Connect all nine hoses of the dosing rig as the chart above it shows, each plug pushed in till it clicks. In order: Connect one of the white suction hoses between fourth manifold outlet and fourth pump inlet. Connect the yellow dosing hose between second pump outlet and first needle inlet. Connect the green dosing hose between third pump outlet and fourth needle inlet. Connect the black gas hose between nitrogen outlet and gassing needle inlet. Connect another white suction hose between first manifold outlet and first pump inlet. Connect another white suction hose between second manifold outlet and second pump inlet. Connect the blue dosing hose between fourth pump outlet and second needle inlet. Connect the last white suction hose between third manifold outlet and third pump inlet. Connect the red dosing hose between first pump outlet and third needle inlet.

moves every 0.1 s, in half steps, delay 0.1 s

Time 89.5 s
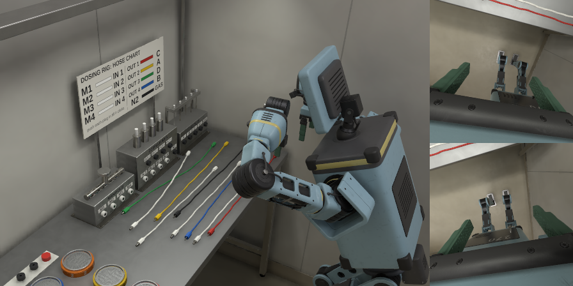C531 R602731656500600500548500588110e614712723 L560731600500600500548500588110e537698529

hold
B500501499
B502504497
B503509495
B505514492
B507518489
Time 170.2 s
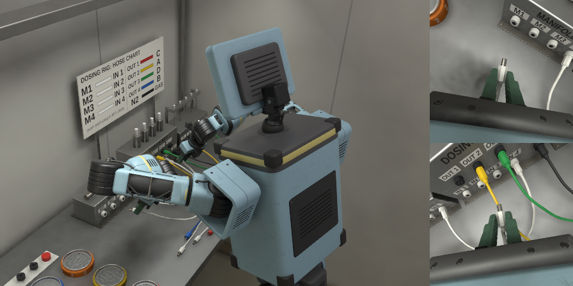C531 R472776664455586524566514574015e560713686 L437786594451587511522500597015e430705526

R411548475495480507500e448542464 L420532516502526500500e498524460
R425570484493478507500e458552465 L434542515502524500500e500536469
R435576493493478507500e467554468 L448542515500522502500e501530484
R453572497495482505500 L464538511500518500500e499518496
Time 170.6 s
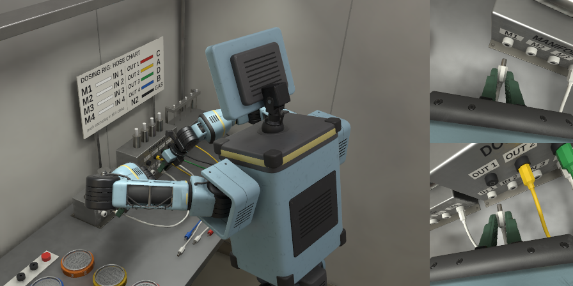C531 R455786659448584515555520581015e552720680 L422792597454587519537500593015e430709520

R467556498496488503500 L475528509500514500500
R484528499498494502500 L489512504
R496510501 L498506500500502500500
hold
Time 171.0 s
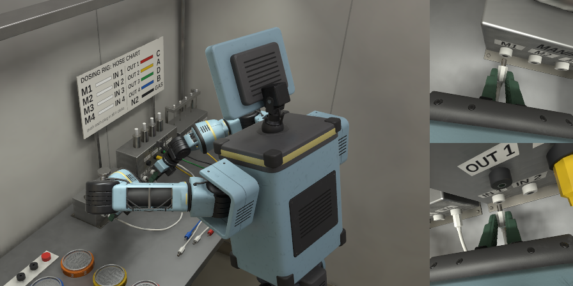C531 R447797658445583507547524585015e548728675 L416799599456587523546500589015e430712520

L502500500
hold
hold
R500500502500498500500 L498498502500502500500
R500500502500496500500 L495498503
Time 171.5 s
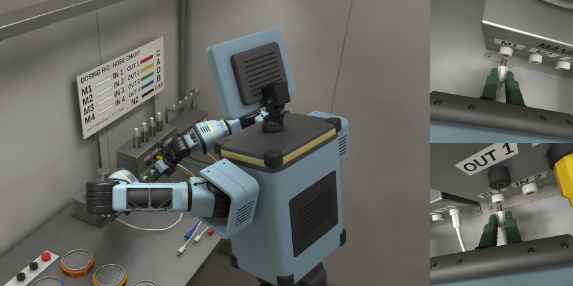C531 R447797658445583507547524585015e548728675 L416799598456587523547500589015e430712520

R495500505 L489500506
R487500507 L484500509
R489500506 L476500513
R493500504 L469498518
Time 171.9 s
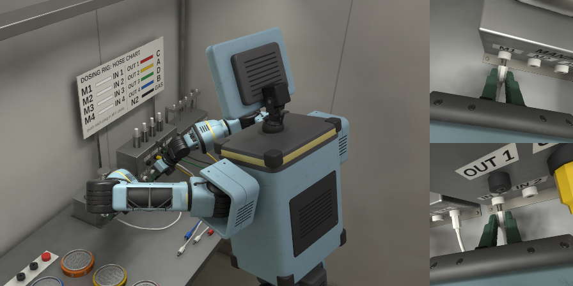C531 R445797659445583506545524586015e547729675 L414799600456587523547500588015e430712521

R493500504 L465500521
R489500506 L462500522
R487500507 L465500519
R483500507
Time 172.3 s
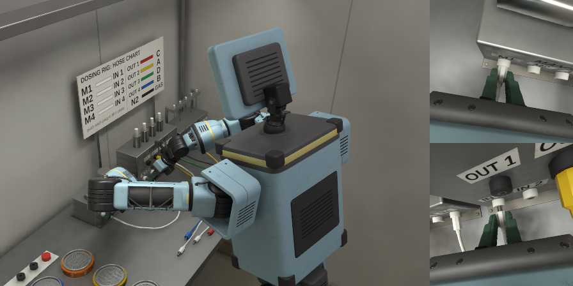C531 R445797659445584506545524586015e546729673 L412799601458588522547501588015e430712523

R476500513 L465500519
R472500514 L467500519
R471500516 L478500513
R465502519 L489500508
